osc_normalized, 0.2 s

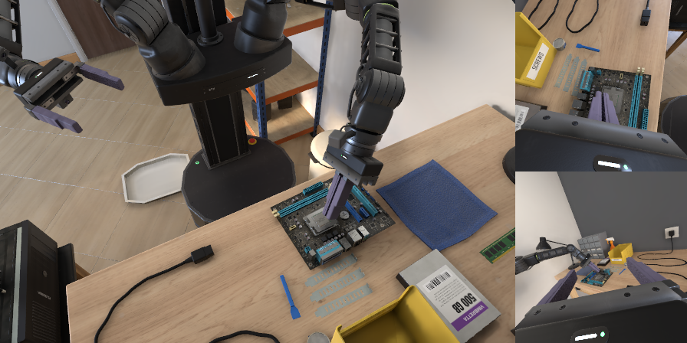R 408 -355 282, 78 62 -7, 62 -78 -8, 110. L 710 0 60, 27 -45 -85, -96 -5 -28, 3. Camera 981 -256 656, -58 22 -78, 42 90 -7

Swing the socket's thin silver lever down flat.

[0.000, 0.000, 0.000, 0.000, 0.000, 0.000, -1.00, -0.140, 0.041, 0.193, 0.001, -0.001, 0.190, 0.29]
